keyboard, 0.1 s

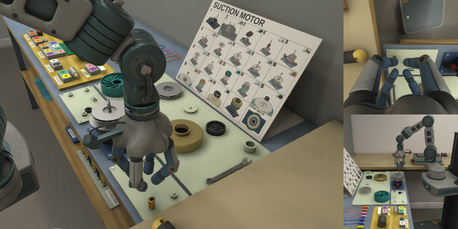R -49 464 436, -1 100 1, 20 0 98, 24, tips 0 -22 157, 21 0 157, 0 21 157, -21 0 157. Base. Camera 1349, 1 58 81, 100 -1 0

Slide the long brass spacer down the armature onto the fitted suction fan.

> d2 f2 s7 z2
